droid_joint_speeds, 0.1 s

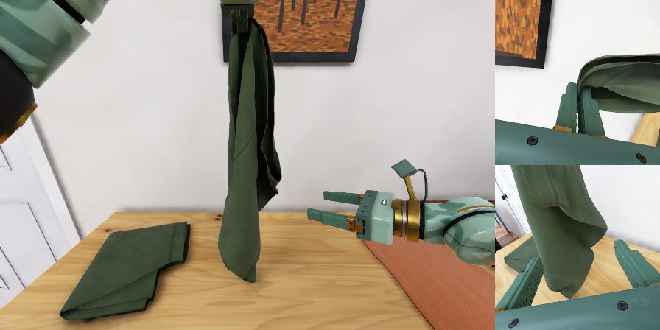R joints 106 73 -86 127 84 -18 19, 556 -163 1061, 63 75 -20, 76 -65 -1, 87. L joints 145 -3 -62 48 86 -107 -13, 634 10 1414, 93 -4 -36, -36 2 -93, 5. Torso joints 202. Base. Head 0 20. Camera 222 0 1275, 94 0 -34, 0 -100 0

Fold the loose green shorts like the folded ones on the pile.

[0.00, 0.00, 0.00, 0.00, 0.00, 0.00, 0.00, 0.21, 0.00, 0.00, 0.00, 0.00, 0.00, 0.00, 0.00, 1.00, 0.000, 0.000, 0.000, 0.00, 0.00, 0.00]
